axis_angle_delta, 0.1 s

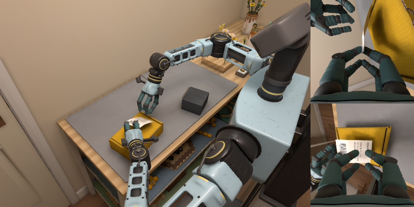R 481 32 157, 1 47 -88, -2 -88 -47, 12, tips 18 -15 131, 19 14 131, -19 14 131, -19 -14 131. L 482 140 145, 73 -61 -29, -15 26 -95, 0, tips 19 4 130, 19 -6 130, -19 -5 130, -19 4 130. Base. Camera 53 577 846, 41 -60 -69, -82 -57 0

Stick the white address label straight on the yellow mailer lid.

right position: 0.2 2.3 -3.2; rotation: -0.11 0.02 0.99 0.4; gripper: 1.3; thumb: 0.0 0.0 0.0; index: 0.0 0.0 0.0; middle: 0.0 0.0 0.0; ring: 0.0 0.0 0.0
left position: 0.2 0.0 -2.0; rotation: -0.13 0.08 0.99 0.5; thumb: 0.0 -2.6 -1.8; index: 0.0 4.1 -3.8; middle: 0.0 3.9 -3.5; ring: 0.0 -4.0 -3.7
base: 0.0 0.0 0.0
